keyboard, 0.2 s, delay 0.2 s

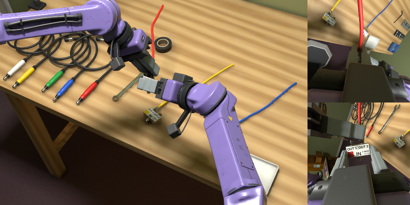R -69 813 681, -68 41 60, 65 71 25, 54. L -69 806 731, 48 88 -4, 85 -48 -22, 11. Camera 1865, -6 79 61, 100 8 0

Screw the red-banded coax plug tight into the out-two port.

R> x10 L> a1 w1 k1 e5 l12 x3
